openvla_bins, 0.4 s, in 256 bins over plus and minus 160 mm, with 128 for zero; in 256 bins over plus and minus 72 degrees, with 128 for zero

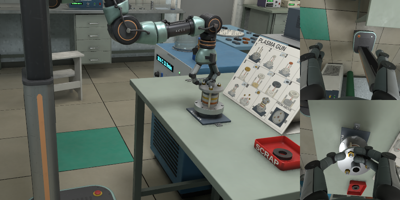R 205 -58 1338, -4 93 37, 86 -16 49, 16, tips 0 -18 128, 12 16 130, -12 15 130. L -176 -344 1725, -5 93 37, 33 36 -87, 126, tips 0 75 145, 12 -74 147, -12 -74 147. Base. Camera 554, 4 -93 -37

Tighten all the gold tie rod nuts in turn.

129 112 121 128 127 128 33 128 132 128 128 126 128 128 126 128 128 128 128 128 128 128 255 128 128 128 128 128 128 128 128 128 128 128 128
